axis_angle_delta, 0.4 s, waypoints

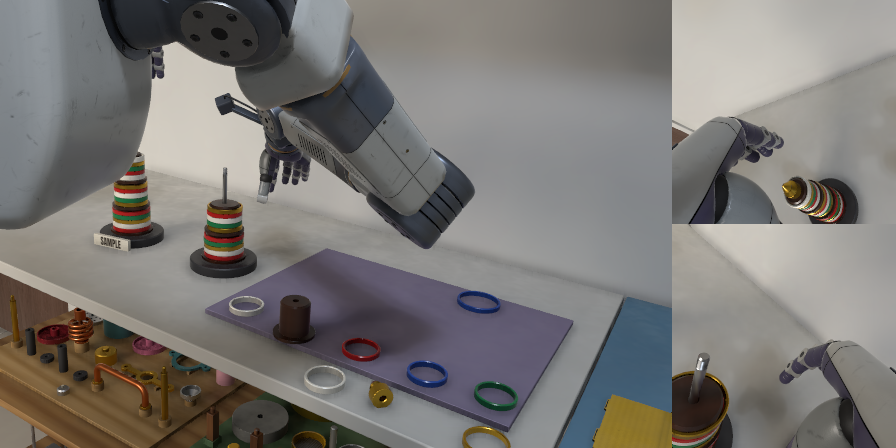R 645 -120 143, 11 21 -97, 99 -2 11, 86, tips 15 9 110, 21 90 125, 4 131 118, -15 128 112, -33 115 94. L 640 109 338, 0 0 -100, -100 0 0, 96, tips 15 12 123, 21 -106 124, 4 -106 125, -13 -107 122, -28 -104 102. Base. Camera -427 -375 468, 94 11 -32, 14 -99 7

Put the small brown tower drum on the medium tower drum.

right position: 0.1 -0.4 0.4; rotation: -0.53 0.83 -0.18 0.1; thumb: 0.0 0.0 0.0; index: 0.0 0.0 0.0; middle: 0.0 0.0 0.0; ring: 0.0 0.0 0.1; little: 0.0 0.1 -0.1
left position: 0.0 0.0 0.0
base: 0.0 0.0 0.0
